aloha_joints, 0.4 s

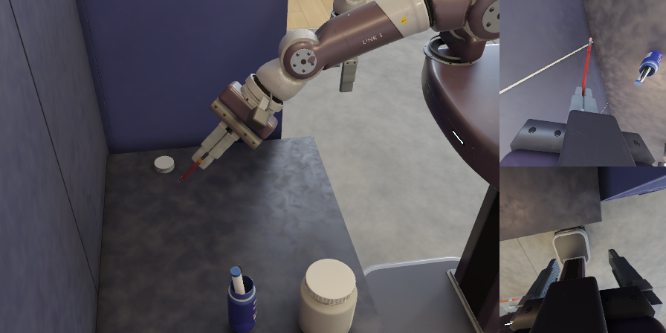R joints -2 1 20 127 0 33 2, 327 -180 248, 0 0 -100, 0 -100 0, 94. L joints -2 12 49 52 -16 25 -104, 666 195 358, 69 9 -72, -66 49 -57, 5. Torso joints 702. Camera 693 880 944, -11 -74 -66, -99 15 0
[-0.033, 0.202, 0.850, 0.905, -0.276, 0.438, -1.809, 0.06, -0.033, 0.015, 0.345, 2.210, -0.002, 0.573, 0.035, 1.00, 0.702]

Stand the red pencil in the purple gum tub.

[-0.134, 0.231, 0.896, 0.850, -0.805, 0.642, -1.684, 0.00, -0.033, 0.015, 0.345, 2.210, -0.001, 0.573, 0.034, 1.00, 0.702]
